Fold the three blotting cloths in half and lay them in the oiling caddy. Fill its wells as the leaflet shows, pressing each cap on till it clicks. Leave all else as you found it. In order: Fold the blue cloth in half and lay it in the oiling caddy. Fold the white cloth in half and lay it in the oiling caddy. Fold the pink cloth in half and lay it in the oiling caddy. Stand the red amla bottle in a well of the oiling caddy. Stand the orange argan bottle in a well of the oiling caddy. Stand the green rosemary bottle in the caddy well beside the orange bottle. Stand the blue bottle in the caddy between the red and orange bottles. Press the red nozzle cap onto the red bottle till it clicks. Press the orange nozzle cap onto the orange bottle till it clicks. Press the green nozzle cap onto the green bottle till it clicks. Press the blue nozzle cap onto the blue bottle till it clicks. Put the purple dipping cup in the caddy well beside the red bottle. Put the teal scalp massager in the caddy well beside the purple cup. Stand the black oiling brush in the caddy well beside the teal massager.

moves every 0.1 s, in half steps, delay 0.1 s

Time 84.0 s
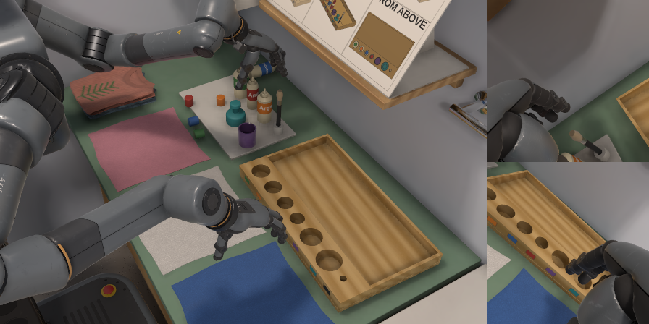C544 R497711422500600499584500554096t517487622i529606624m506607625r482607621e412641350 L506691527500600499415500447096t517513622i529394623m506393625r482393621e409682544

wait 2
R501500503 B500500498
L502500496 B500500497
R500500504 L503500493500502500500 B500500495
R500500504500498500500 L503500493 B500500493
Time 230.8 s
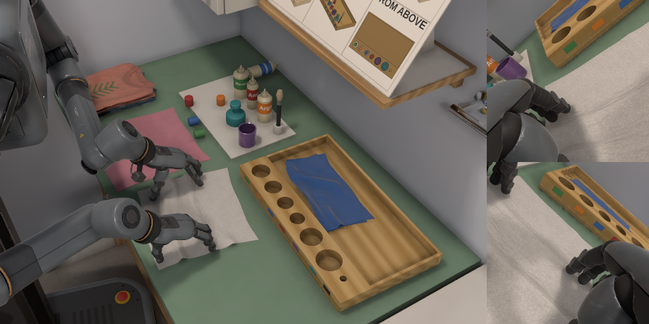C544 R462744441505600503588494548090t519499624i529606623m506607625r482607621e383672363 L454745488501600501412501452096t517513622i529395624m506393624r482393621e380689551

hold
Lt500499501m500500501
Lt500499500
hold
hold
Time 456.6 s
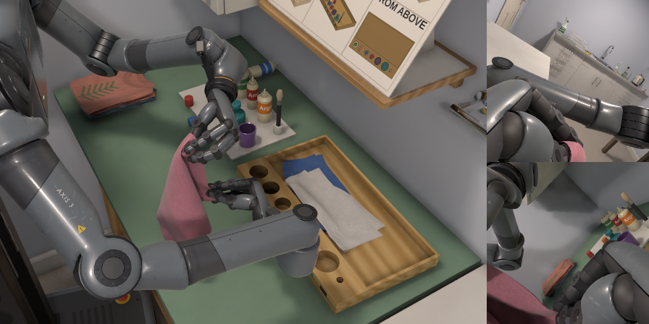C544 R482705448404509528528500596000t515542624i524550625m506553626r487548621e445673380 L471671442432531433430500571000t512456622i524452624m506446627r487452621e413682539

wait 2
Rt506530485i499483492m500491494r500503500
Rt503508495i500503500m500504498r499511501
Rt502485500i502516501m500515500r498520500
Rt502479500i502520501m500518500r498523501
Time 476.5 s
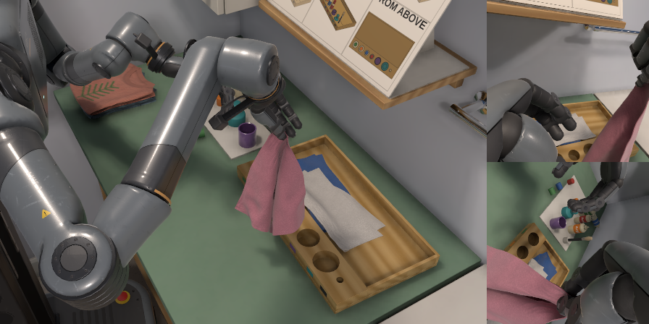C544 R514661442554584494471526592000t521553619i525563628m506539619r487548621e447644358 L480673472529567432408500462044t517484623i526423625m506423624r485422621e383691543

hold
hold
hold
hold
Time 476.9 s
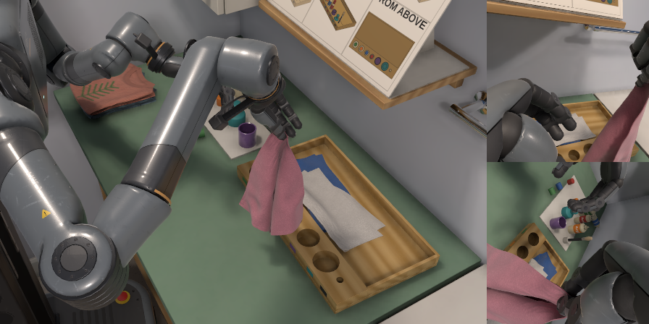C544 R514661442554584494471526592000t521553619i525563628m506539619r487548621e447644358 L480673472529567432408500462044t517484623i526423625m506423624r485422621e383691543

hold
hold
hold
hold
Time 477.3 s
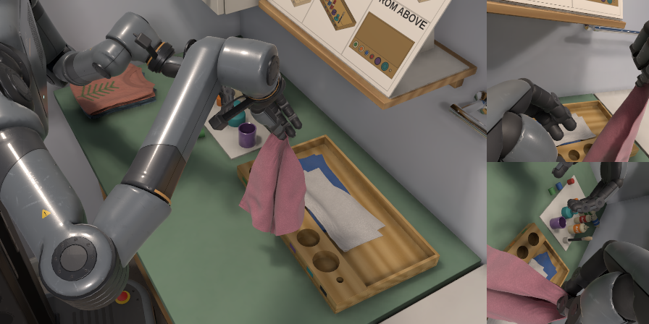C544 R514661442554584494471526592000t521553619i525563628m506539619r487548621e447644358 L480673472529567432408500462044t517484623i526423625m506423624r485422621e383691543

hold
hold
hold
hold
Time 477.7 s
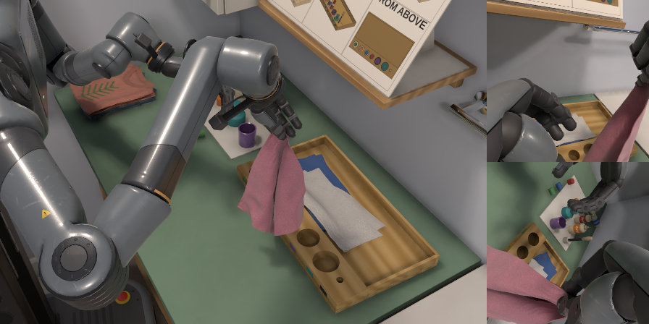C544 R514661442554584494471526592000t521553619i525563628m506539619r487548621e447644358 L480673472529567432408500462044t517484623i526423625m506423624r485422621e383691543

hold
hold
hold
hold
hold
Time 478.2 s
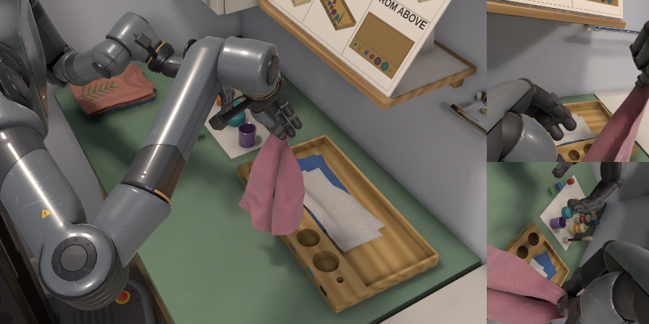C544 R514661442554584494471526592000t521553619i525563628m506539619r487548621e447644358 L480673472529567432408500462044t517484623i526423625m506423624r485422621e383691543

hold
hold
hold
hold
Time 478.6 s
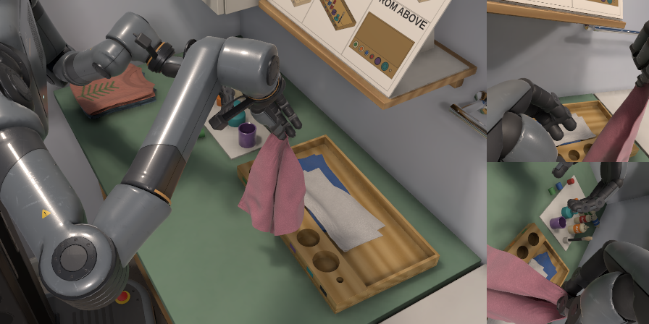C544 R514661442554584494471526592000t521553619i525563628m506539619r487548621e447644358 L480673472529567432408500462044t517484623i526423625m506423624r485422621e383691543

hold
hold
hold
hold
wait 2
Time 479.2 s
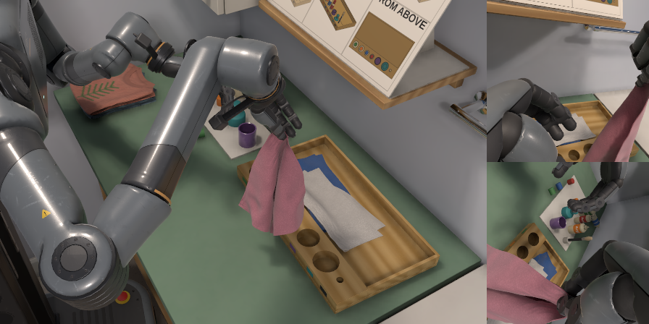C544 R514661442554584494471526592000t521553619i525563628m506539619r487548621e447644358 L480673472529567432408500462044t517484623i526423625m506423624r485422621e383691543

hold
hold
hold
hold
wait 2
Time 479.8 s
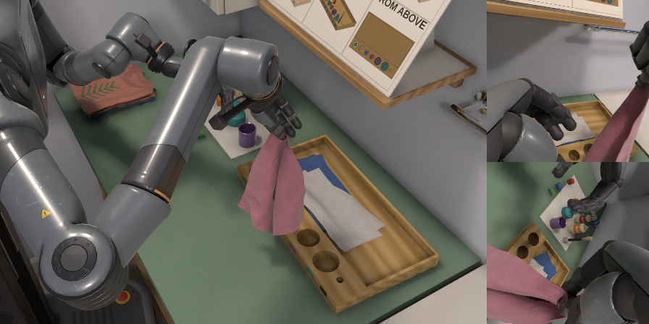C544 R514661442554584494471526592000t521553619i525563628m506539619r487548621e447644358 L480673472529567432408500462044t517484623i526423625m506423624r485422621e383691543

hold
hold
hold
L500508500498500499500i500501500r500501500
L501518498496498498500t500496500i500503500m500501500
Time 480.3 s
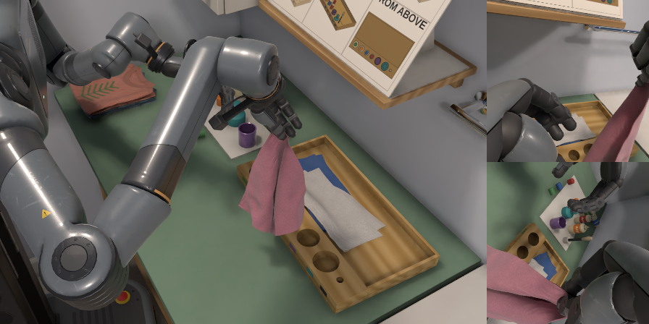C544 R514661442554584494471526592000t521553619i525563628m506539619r487548621e447644358 L480673472529567432408500462044t517484623i526423625m506423624r485422621e383691543

L502528496494498498500t500499500i500501500m500499500
L505534493493496497500m500501500
L506542490493496497500
L508546486492496494500m500501500
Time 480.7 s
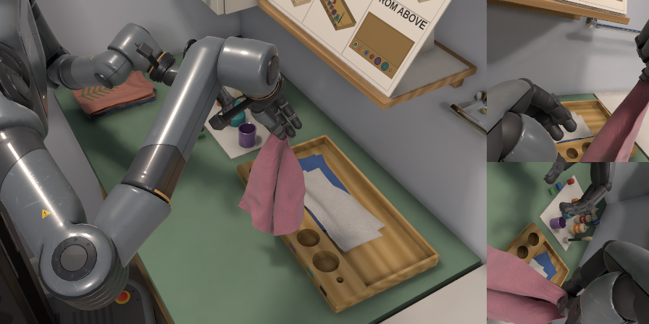C544 R514661442554584494471526592000t521553619i525563628m506539619r487548621e447644358 L480679471531564430408500460042t517482624i526424625m506423624r485423621e378692541

L511548485490494494500e470504483
L511548485489494495500
L509544482489494495500
L510542480490494494500
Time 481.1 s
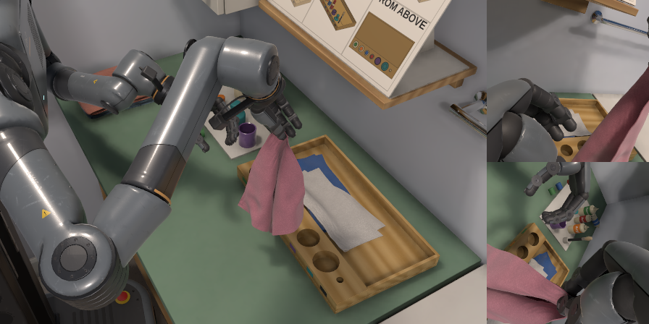C544 R514661441554584494471526592000t521553619i525563628m506539619r487548621e447643358 L483689467536557426410500456042t517483624i526424625m506424624r485423621e372693538

L513540479492494494500
L514536477491494496500
L514534476489494495500e496504472
L514532476489494495500e503502482
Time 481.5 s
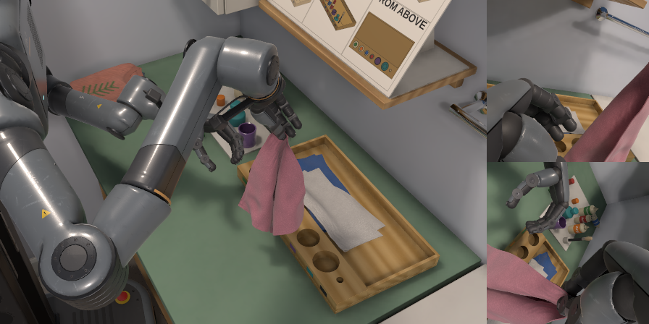C544 R514661441554584494471526592000t521553619i525563628m506539619r487548621e447643358 L486698463541550424412500452042t517483623i526424625m506424624r485423621e368694529

L514528476491496496500e511502485
L515526474494498498500e516502487
L519522471e526502489
L519520469e532502491
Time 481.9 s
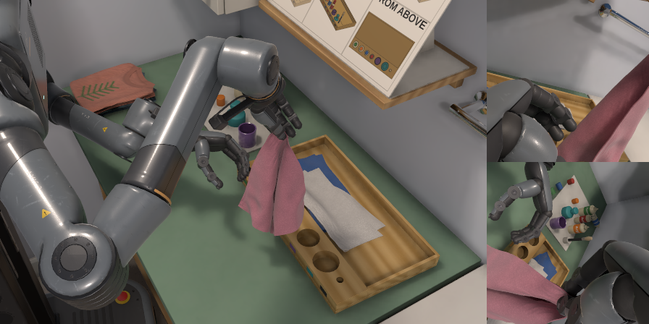C544 R514661442554584494471526592000t521553619i525563628m506539619r487548621e447643358 L490704457545544422413500450042t517483623i526424625m506424624r485423621e370695526

L521518465e536502491
L522518463e539500490
L520514467e530498484
L516510472e520498478
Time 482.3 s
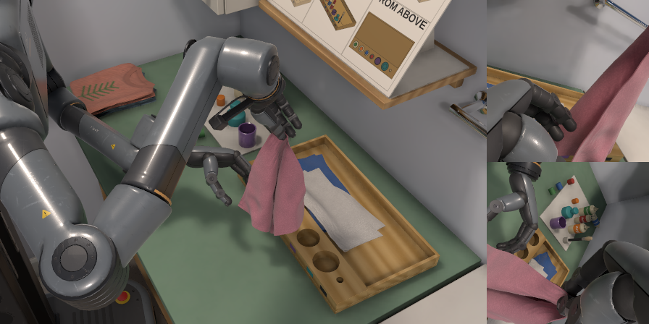C544 R514661442554584494471526592000t521553619i525563628m506539619r487548621e447644358 L494708449545544422414500450042t517483623i526424625m506424624r485423621e378695523

L511506479e513500479
L508504486e508500486
L505500493e505500493
Le501500498
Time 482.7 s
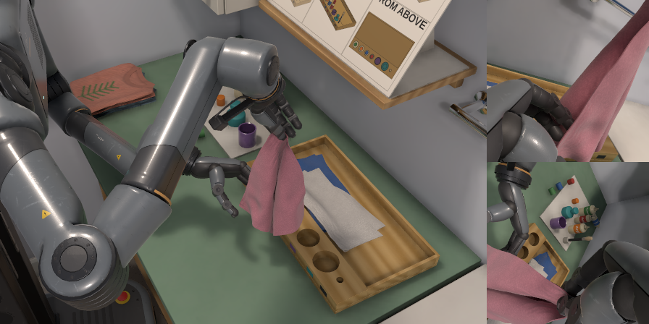C544 R514661441554584494471526592000t521553619i525563628m506539619r487548621e447644358 L497710444545544422414500450042t517483623i526424625m506424624r485423621e381695519

hold
hold
L500498500t500495500i499506500m500505500r500505500
L500496500
L499494502i499506500r500505500
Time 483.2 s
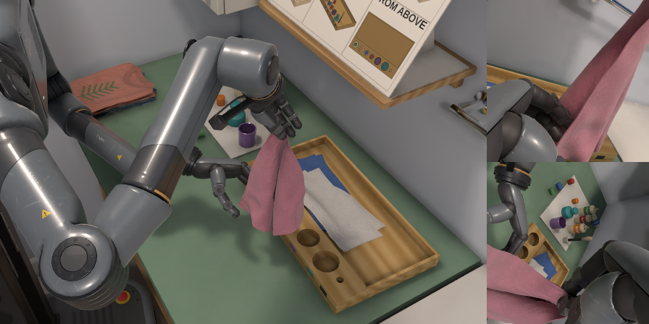C544 R514661441554584494471526592000t521553619i525563628m506539619r487548621e447644358 L497710443545544422414500450038t517481624i526427625m506426624r485426621e381695519

L499494502501498498500t500496500i499506500m500505500r500505500
L499494502t500496500i499506500r500505500
L500494500500500500500t500496500i499506500m500505500r500505500
Lt500496500i499506500m500505500r500505500
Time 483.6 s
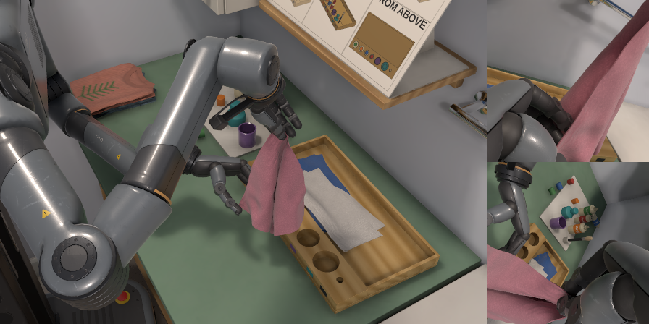C544 R514661441554584494471526592000t521553619i525563628m506539619r487548621e447644358 L497708444546544423414500449026t517476624i525434625m506432624r486432621e381695518

Lt500496500i499506500m500505500r500505500
Lt500496500i499507499m500505500r500505500
Lt500496500i499507499m500505500r500505500
Lt500495500i499506500m500505500r500505500
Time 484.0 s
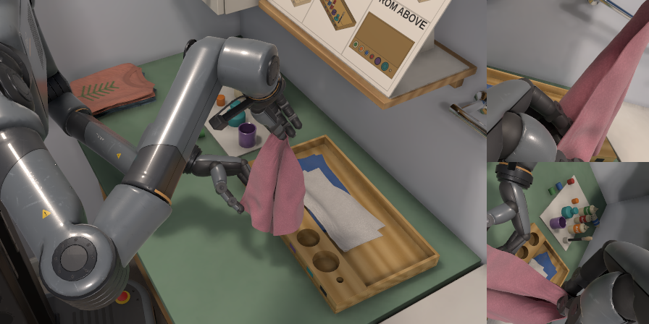C544 R514661442554584494471526592000t521553619i525563628m506539619r487548621e447644358 L497708444546544423414500449015t517471624i525442625m506438624r486438621e381695519

Lt500495500i500504500m500505500r500506500
Lt500495500i500505500m500505500r501506500
Lt500495500i499506499m500505500r501506500
Lt500495500i500502500m500505500r500505500
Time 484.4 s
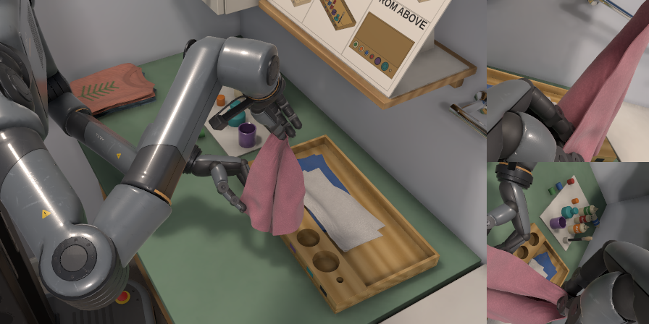C544 R514661441554584494471526592000t521553619i525563628m506539619r487548621e447644358 L497708444546544423414500449004t517466624i524447625m506444625r487444621e381695519

Lt500495500i500504499m500505500r501506500
Lt500494500m500505500r501506500
Lt500493500m500505500
Lt500495499i500503499m500502499
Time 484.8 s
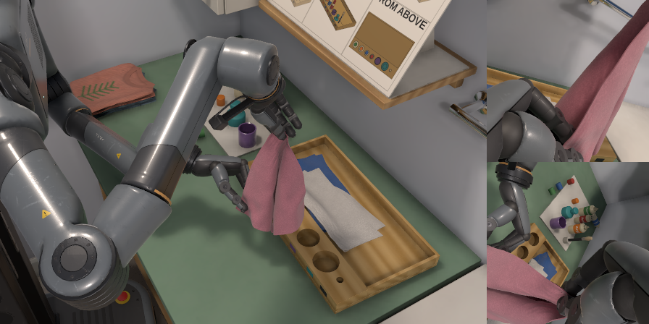C544 R514661441554584494471526592000t521553619i525563628m506539619r487548621e447644358 L497708444546544423414500449000t516463625i524448625m506449625r487451622e381695519

Lt502482494i499511496m500505497
Lt504468486i498519492m500510495
Lt506459478i498525487m500513493
hold
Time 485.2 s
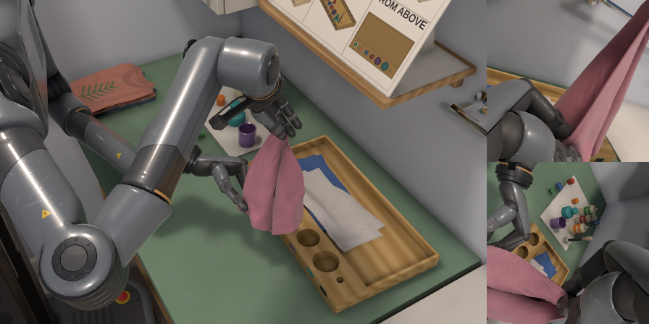C544 R514661441554584494471526592000t521553619i525563628m506539619r487548621e447644358 L497708444546544423414500449000t516461624i524449625m506450625r487453621e381695519

Lt507461479i498524488
hold
hold
Li498523488
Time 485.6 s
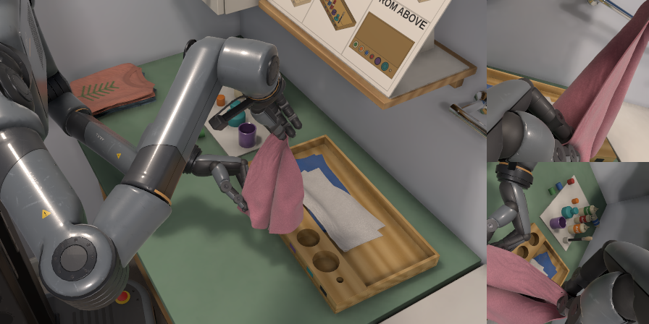C544 R514661441554584494471526592000t521553619i525563628m506539619r487548621e447644358 L497708444546544423414500449000t515460624i524450625m506450625r487453621e381695519

hold
hold
hold
hold
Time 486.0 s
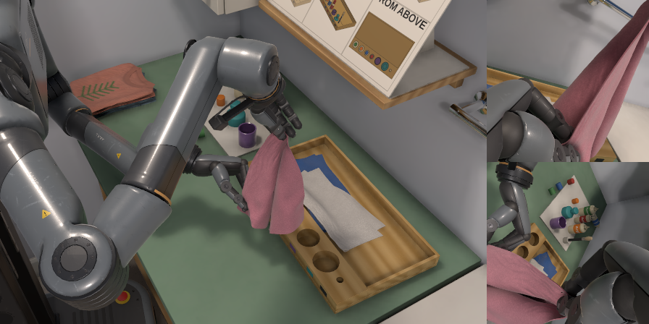C544 R514661441554584494471526592000t521553619i525563628m506539619r487548621e447644358 L497708444546544423414500449000t515460624i524450625m506450625r487453621e381695519

hold
hold
R500500500502504501500 L498498504502500501500
R503502499503508503500 L497496507504500502500
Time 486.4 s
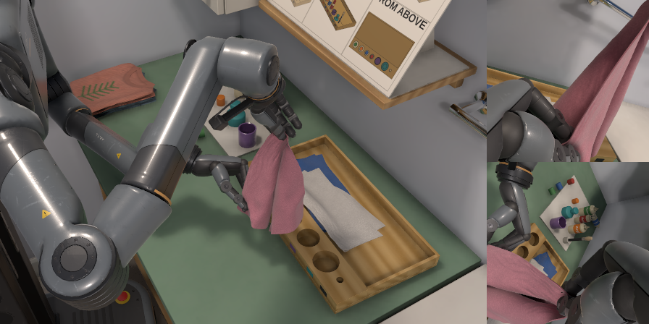C544 R514661441554584494471525592000t521553619i525563628m506539619r487548621e447644358 L497708444546544423414500449000t515460624i524450625m506450625r487453621e381695519

R503502499505510504500 L496494509506500500500e506498518
R503502497507514505500 L497492512509500499500e509498521
R505504498508518508500 L496488516511500500500e513498527
R506506496509522510500 L495488517514500503500e517496533
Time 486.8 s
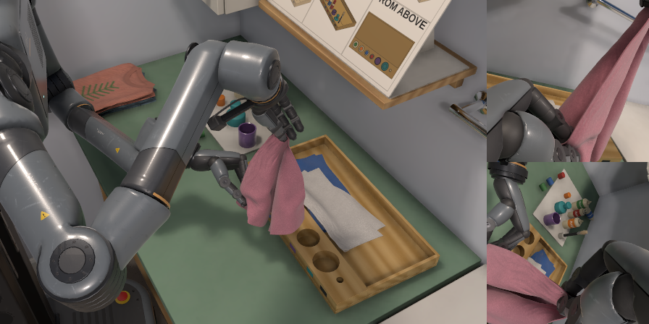C544 R515662441551586493479520596000t521553619i525563628m506538619r487548621e446644357 L497707446545549425414503449000t515460624i524450625m506450625r487453621e382695522

R506506496509522510500 L497484518514500502500e520494534
R506506496511522509500 L496486520514500502500e520494534
R506506496511522509500 L496486520514500502500e516494528
R503508497510524508500 L497484518514500502500
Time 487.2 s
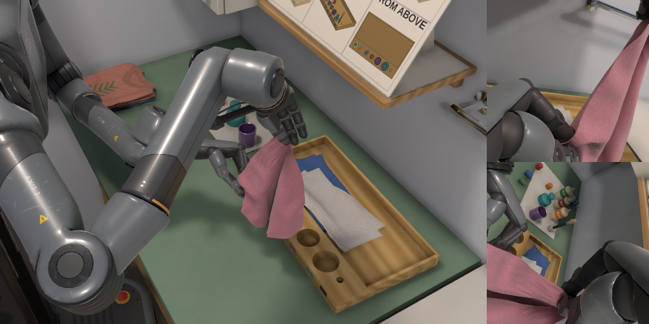C544 R516664440542590492495511599000t521553620i525562628m506538619r487548621e445646357 L495704451545557431414507450000t515460624i524450625m506450625r487453621e386694530

R503508497510524508500 L497484518514500502500
R505508498511522509500 L496484520514500502500
R505506498511522511500 L498484521514500503500
R503508497509522510500 L499482519514500503500
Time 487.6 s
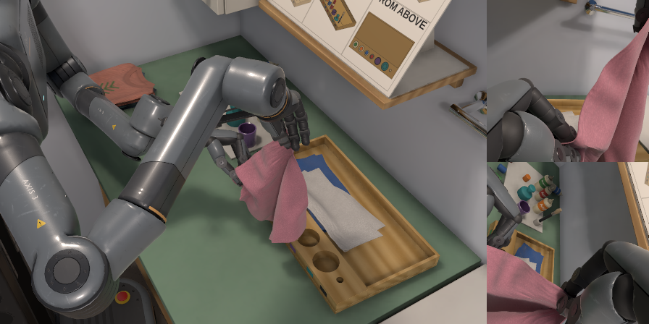C544 R517666439534594493512504599000t521553620i525562628m506538619r487548621e444648357 L495701455544565438414511451000t515460624i524450625m506450625r487453621e389693533

R505508498510522508500 L499482519514500502500
R503508499511522509500 L499482519513500501500
R503508499511522509500 L498484521513500501500
R503508499510522508500 L498484521514500502500
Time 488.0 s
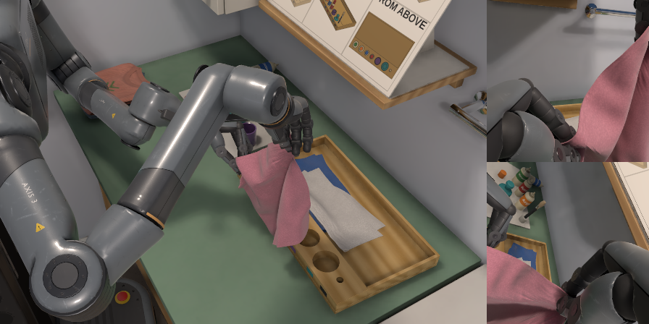C544 R517668439526596495528497596000t521552620i525562628m506538619r487548621e442651357 L494697460543571445413515452000t515460624i524450625m506450625r487453621e391692536

R503508499512522507500 L499482519516498502500e520492510
R501510498516522504500 L499480519519496501500
R501510498515520500500 L499480517519496501500
R501508498515520500500 L499480517519494501500
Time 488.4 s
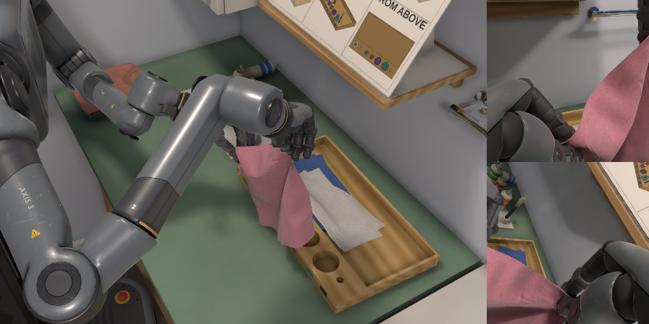C544 R518670439521598501544489589000t521552620i525561628m506538619r487548621e439654357 L494694465543579455414520453000t515460624i524450625m506450625r487453621e394690538

R500510500517520501500 L499480519520494499500
R500512500518520499500 L501480520522496500500
R501510498518520499500 L502480520521496502500
R500510500517520501500 L501480518519494501500
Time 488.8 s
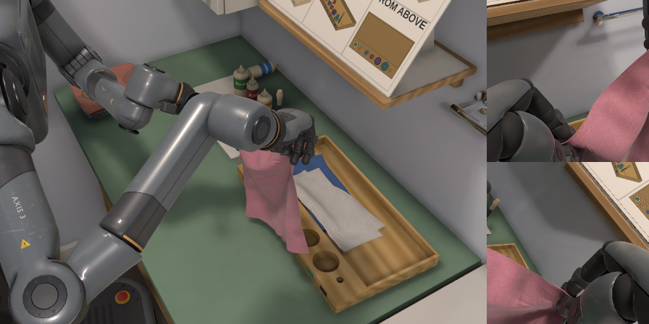C544 R518672439523597511557478579000t521552620i525561628m506538619r487548621e433660357 L494690469544585470416527454000t515460624i524450625m506450625r487453621e398689538

R498512499517520501500 L501478518519494501500
R498512499518520499500 L501480518519494501500
R500510500518520499500 L502478520522496500500e526488504
R500512500517520501500 L504478521522496500500
